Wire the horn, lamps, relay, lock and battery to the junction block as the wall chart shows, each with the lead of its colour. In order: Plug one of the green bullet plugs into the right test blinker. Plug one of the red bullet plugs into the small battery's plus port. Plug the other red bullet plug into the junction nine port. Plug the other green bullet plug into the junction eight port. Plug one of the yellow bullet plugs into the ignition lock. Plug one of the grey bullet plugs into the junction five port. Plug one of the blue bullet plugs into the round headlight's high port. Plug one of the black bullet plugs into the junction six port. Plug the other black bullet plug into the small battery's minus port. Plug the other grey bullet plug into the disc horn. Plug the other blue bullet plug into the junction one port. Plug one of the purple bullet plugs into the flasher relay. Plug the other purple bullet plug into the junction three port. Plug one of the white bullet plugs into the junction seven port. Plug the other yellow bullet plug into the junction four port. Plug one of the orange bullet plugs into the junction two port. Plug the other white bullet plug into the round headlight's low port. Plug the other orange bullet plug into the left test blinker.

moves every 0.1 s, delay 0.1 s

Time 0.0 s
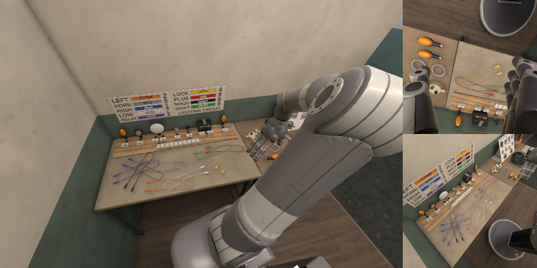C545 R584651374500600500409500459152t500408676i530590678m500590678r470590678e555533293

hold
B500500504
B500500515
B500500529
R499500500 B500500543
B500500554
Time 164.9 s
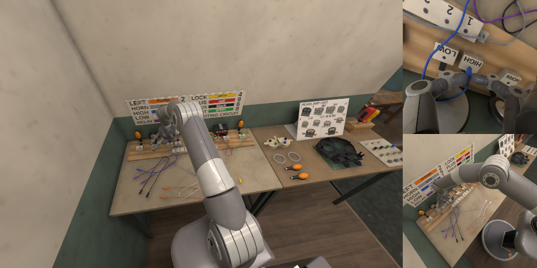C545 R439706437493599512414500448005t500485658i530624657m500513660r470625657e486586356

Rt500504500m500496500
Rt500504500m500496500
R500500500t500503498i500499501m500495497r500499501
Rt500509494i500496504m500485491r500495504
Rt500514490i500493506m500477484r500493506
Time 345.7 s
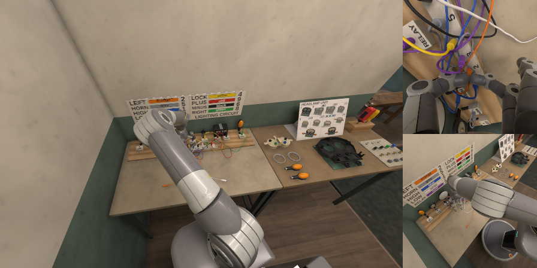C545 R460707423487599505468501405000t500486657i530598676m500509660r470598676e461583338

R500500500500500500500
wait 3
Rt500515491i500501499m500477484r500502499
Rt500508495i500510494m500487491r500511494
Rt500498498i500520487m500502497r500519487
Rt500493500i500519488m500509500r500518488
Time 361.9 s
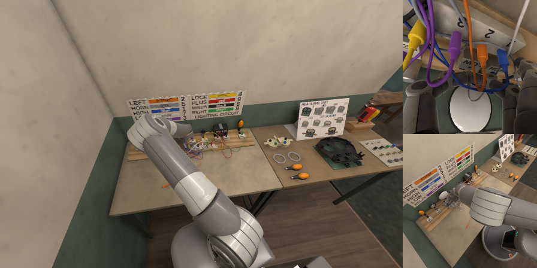C545 R454709439470582548414498449004t500484659i530594676m500511662r470594676e457585335

hold
hold
R500502501
R500503500
R500503500
R500503500
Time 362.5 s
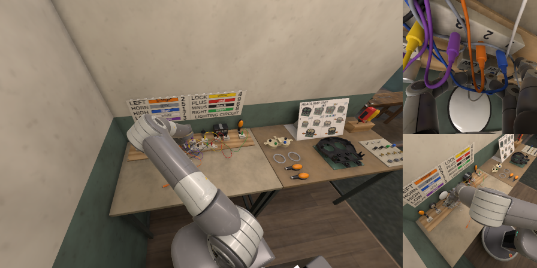C545 R454709439470582549414499449004t500484659i530594676m500511662r470594676e456585335

Rt500511494m500483490
R500503500t500512493m500481488
R500504499t500514491m500478486
R500505499t500516490m500476484
R500506500t500517489m500474482
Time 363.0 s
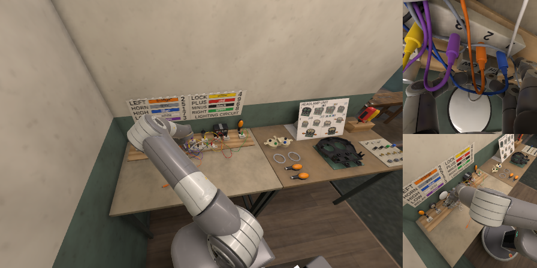C545 R454710439470582549414499449004t500484659i530594676m500511662r470594676e456586335

R500507500m500473481
R500507499e497507501
R500508499t500518488
hold
R500505499
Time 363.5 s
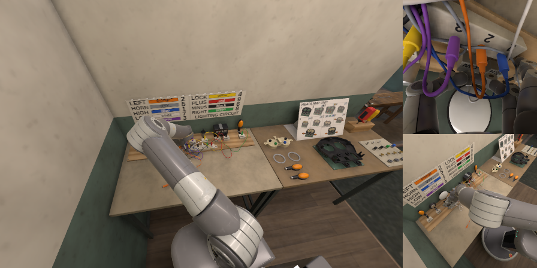C545 R454711439470582549414499449004t500484659i530594676m500511661r470594676e455587336

R500502499
R500500499
hold
Rt500516489m500475482
Rt500513492i500497501m500480487r500497501
Rt500510494i500496501m500485491r500496502
Rt500509494i500498501r500498501
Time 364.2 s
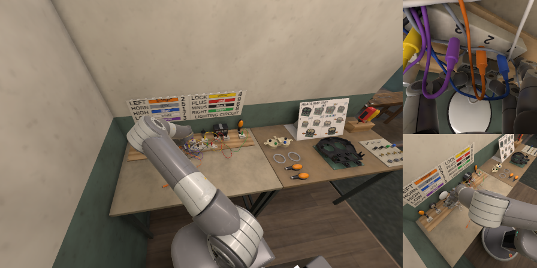C545 R454711439470582549414499449004t500484659i530594677m500511662r470594676e455587335

R500500500t500506496i500508497m500491494r500508497
Rt500500498i500521489m500500497r500517491
Rt500496498i500528483m500507498r500523487
Rt500495500i500522485m500508499r500520487
R500499500t500494500i500515488r500518487
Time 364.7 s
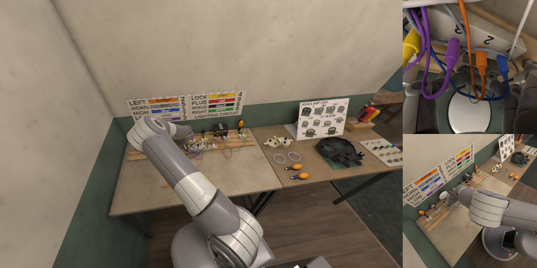C545 R454711439470582549414499449005t500484658i530610668m500512660r470606670e456587335

Ri500507494
Rt500496500m500501500r500507494
hold
R499497500495499497500r500501499e498501499
R499494501490499494500e496504498
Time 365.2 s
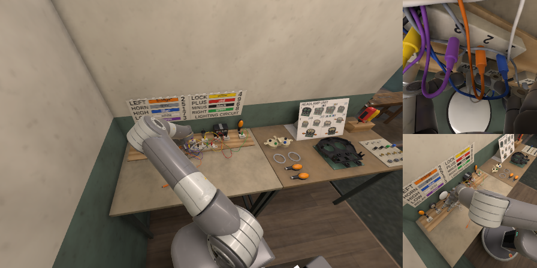C545 R454711439470582549414499449018t500478657i530625657m500519660r470624657e456587335

R499493501488500492500t500500501e496506499
R500493501487501491500t500501500
R500493502487500491500t500502500
R500493502487500492500
R499493501486500492500
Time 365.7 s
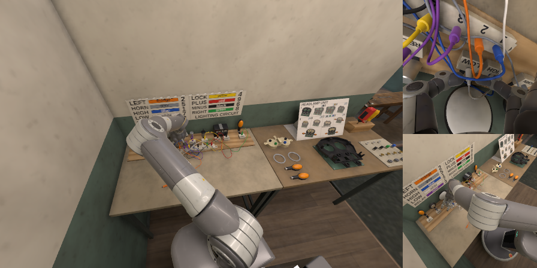C545 R453708439482594529414499448018t500478658i530625657m500519660r470625657e454591336

R500494501487500492500
R500496501492500494500
hold
hold
hold
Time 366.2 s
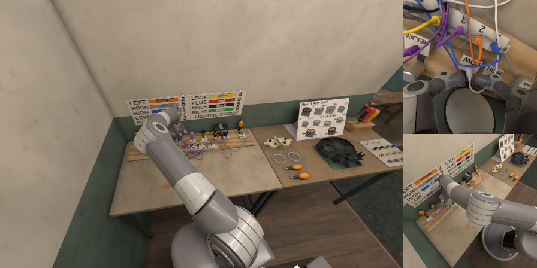C545 R454706439493599512414500449017t500479658i530625657m500519660r470625657e456596340

R499501500
R498500500t500504500m500496500
Rm500495500
Rt500504500m500495500
Rt500504500m500495500
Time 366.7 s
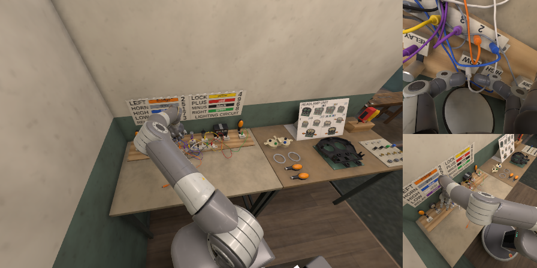C545 R453706439493599512414500448012t500481658i530625657m500516660r470625657e456597340

Rm500495500
Rt500504500m500495500
Rt500504500m500495500
Rt500504500m500496500
Rt500499500m500499500
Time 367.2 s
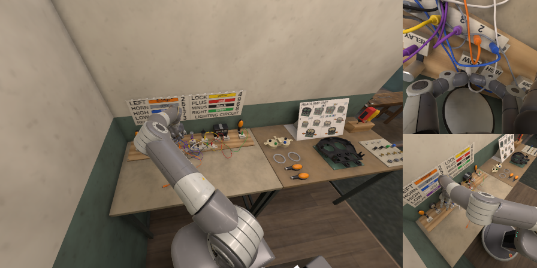C545 R453706439493599512414500448000t500486658i530625657m500509660r470625657e456597340

R501502500t500505496i500497503m500491494r500497503
R501504500t500510493i500493506m500482488r500493506
R502505499t500515490i500493506m500476483r500493506
R502508499i500492506r500492506
R501510499i500492506r500492506
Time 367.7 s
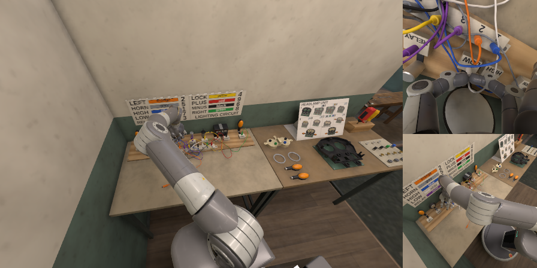C545 R453706439493599512414500448000t500486658i530619662m500509660r470619662e456597340

R501512498t500515490i500492506r500492506
R501514498i500492505r500492505
R501512499i500492505m500475483r500492505
R501513498i500492505r500492505
R500514498i500492505r500492505
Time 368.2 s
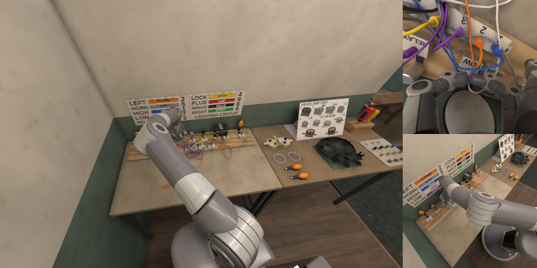C545 R453707439492599513414500448000t500486658i530608670m500509660r470608670e455597341

hold
hold
R500509499
R500504499
R500503500
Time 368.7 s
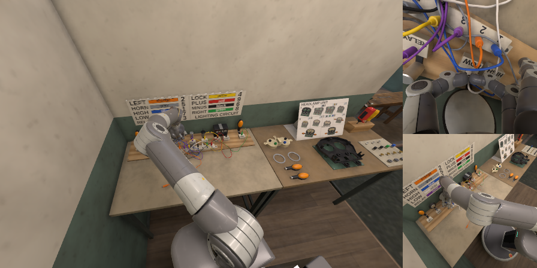C545 R453707439493599513414500448000t500486657i530600675m500509659r470600674e455598341

hold
hold
R500500500500500500500
hold
hold
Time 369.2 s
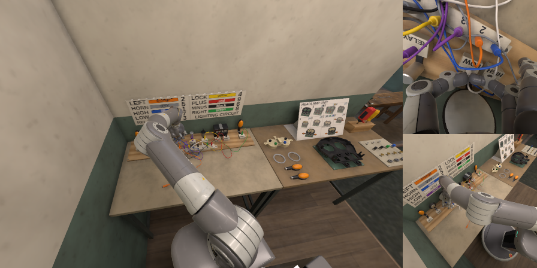C545 R454707439493599512414500448000t500485658i530600675m500508660r470600675e456597340

hold
Rt500516490i500501499m500477484r500500499
Rt500509494i500509494m500487490r500509494
Rt500499499i500515490m500502498r500516490
Rt500494501i500518488m500510500r500516490
Rt500493501i500516489m500511500r500516489
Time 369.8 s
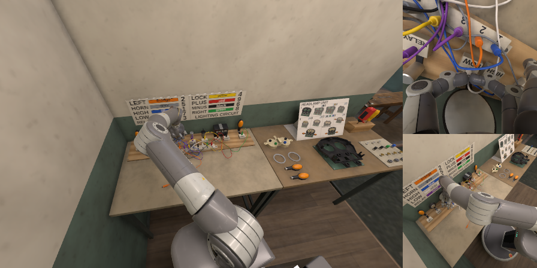C545 R454707439493599512414500448000t500485657i530610668m500509659r470610668e456597340

Rt500493500i500512491r500512490
Rt500497500m500504501r500508493
hold
R501500499
R503498496
